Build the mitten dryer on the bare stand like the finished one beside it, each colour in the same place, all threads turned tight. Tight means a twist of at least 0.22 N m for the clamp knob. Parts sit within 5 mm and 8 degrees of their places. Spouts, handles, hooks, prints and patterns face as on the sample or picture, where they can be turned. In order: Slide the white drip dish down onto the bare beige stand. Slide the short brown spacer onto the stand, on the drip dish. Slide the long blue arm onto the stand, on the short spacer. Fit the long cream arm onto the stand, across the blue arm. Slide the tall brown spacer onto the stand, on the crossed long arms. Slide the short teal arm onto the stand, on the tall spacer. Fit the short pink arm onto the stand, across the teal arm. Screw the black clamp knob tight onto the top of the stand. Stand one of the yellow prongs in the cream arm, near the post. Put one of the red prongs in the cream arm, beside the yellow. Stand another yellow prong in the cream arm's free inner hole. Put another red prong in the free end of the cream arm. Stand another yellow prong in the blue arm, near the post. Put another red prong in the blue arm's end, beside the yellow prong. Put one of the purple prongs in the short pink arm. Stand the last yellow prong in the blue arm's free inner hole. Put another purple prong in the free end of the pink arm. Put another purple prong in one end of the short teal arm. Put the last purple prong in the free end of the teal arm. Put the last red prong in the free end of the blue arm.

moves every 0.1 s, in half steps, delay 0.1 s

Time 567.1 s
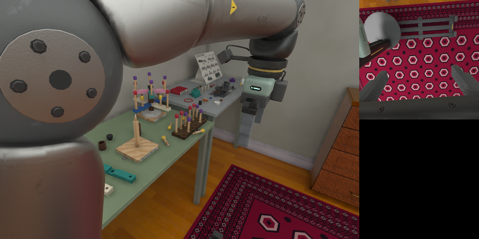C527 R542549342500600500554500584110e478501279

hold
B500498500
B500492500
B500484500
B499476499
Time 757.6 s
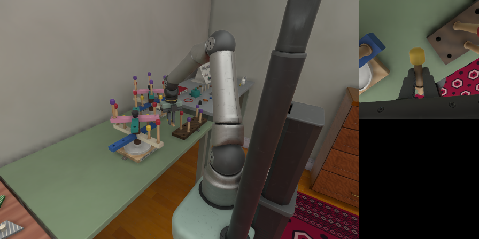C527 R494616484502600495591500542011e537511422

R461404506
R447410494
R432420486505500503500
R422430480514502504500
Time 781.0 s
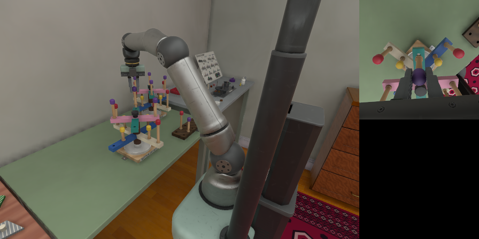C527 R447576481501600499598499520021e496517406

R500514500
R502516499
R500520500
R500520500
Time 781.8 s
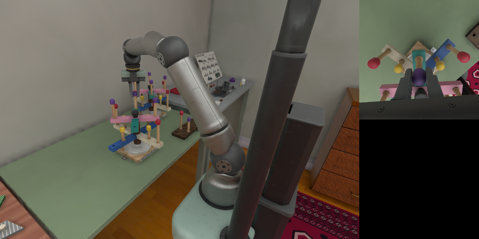C527 R447583481500600500598500520021e496517405

R500510500
hold
hold
R500504500
R500500500
hold
R500498500
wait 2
R500498500500500500519
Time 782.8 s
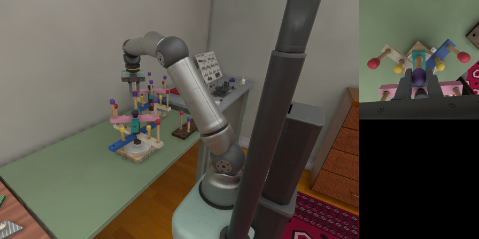C527 R447583481500600500598500520021e496517405

hold
R500500500
hold
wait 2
R502472499
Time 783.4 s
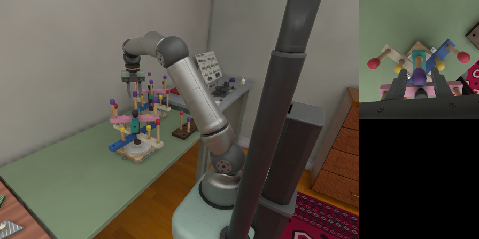C527 R447583481500600500598500520040e496517405

R506444498
R523442497
R542458497
R564484503
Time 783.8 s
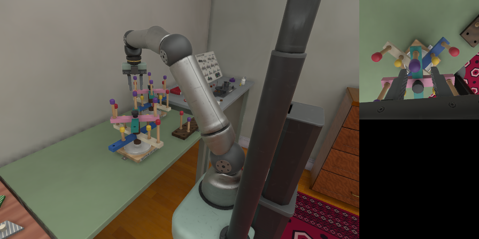C527 R452571480500600500598500520040e500514404

R580512513
R586532521
R584542525
R583548526
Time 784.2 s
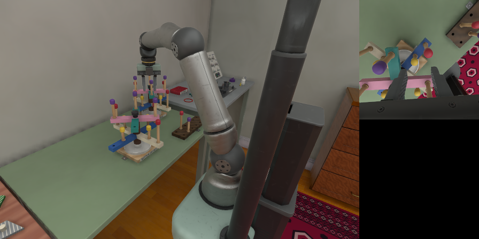C527 R470577484500600500598500520040e509510403

R581552527
R581552527
R579554528
R578554527e502506519
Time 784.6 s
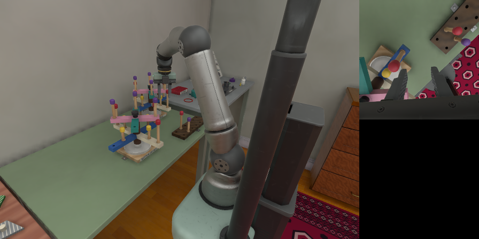C527 R488589490500600500598500520040e513509406

R578556527
R577556525
R579558524
R574560522
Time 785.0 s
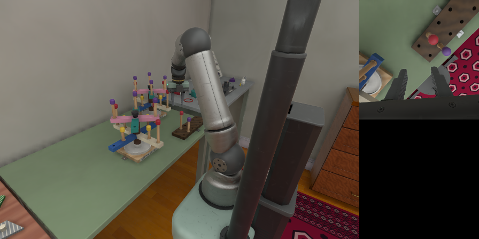C527 R506602496500600499598500520040e513511412

R570562520
R557560513
R540552509
R519530505
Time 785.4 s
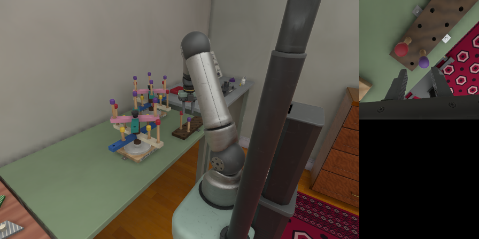C527 R519615499500600500598500520040e514514420

hold
hold
hold
R500520500
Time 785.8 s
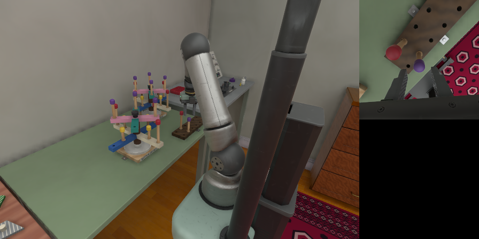C527 R519616499500600500598500520040e514515420

R500542500
R500548500
R500540500501502502500
R500524500
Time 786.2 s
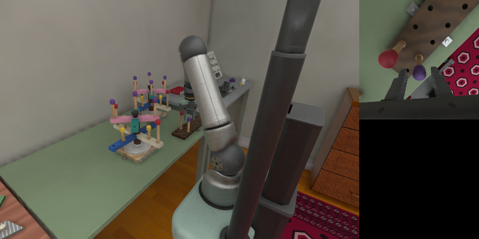C527 R519625499500600500598500519040e513518424

R500508500500500500500
hold
hold
R500500500500500500460
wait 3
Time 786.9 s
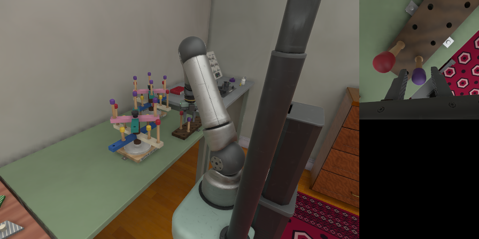C527 R520627499500600500598500519040e512518424

hold
hold
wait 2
R498478501
R499454498
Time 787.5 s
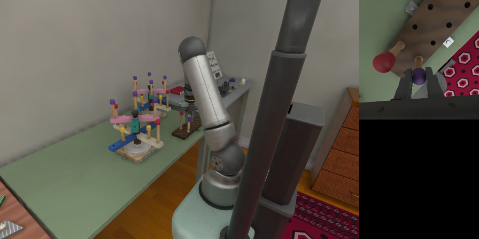C527 R519626499500600500598500519021e513517424

R496438485
R491430473
R485422456
R479420442
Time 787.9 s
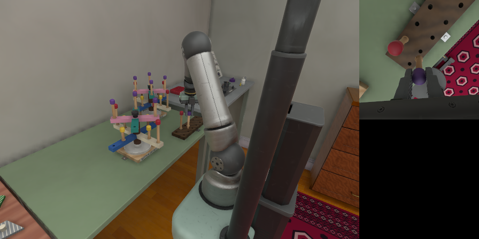C527 R518611495500600500598500519021e517510412

R476422435
R470426431
R466426430
R462428431
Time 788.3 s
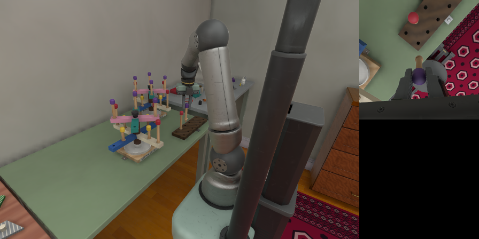C527 R512594480500600500598500519021e529502395

R454432434
R448434436
R437440441
R428448445
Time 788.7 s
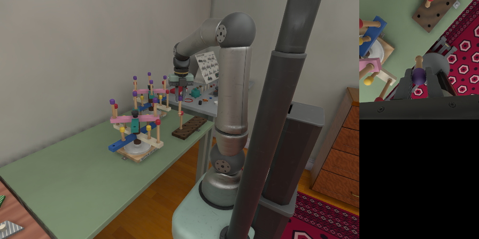C527 R501579466500600500598500519021e541500386

R419462447
R414472448
R409480448
R408488446498500501500
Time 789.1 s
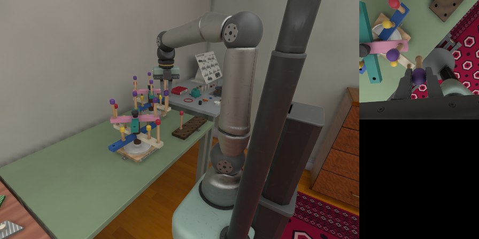C527 R485571455500600500598500519021e540500385

R412496442
R415502440
R421510438
R431518440
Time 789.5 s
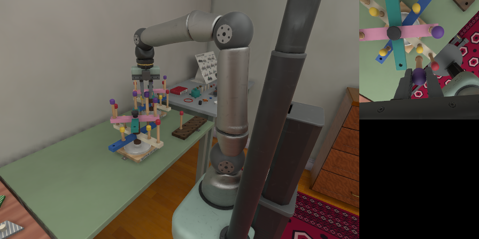C527 R463570441500600499598500519021e532501385

R455528460
R479532481
R494522492
hold
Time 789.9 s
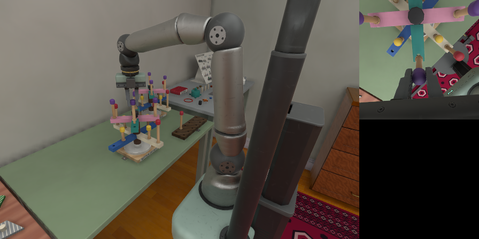C527 R455576433500600499598500519021e529501385

hold
hold
R501504502
R501510502
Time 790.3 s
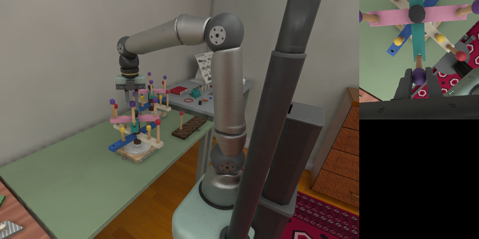C527 R455577433500600499598501519021e529501385

R500514500
R500516500502500499500
R500518500
R500520500
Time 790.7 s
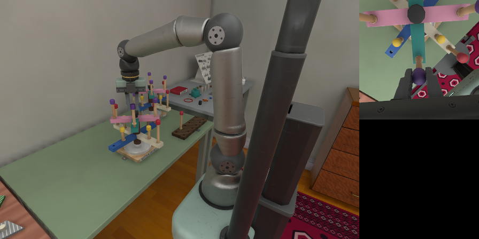C527 R455580433500600500598500519021e529501385

R500524500
R500526500
R500520500
hold
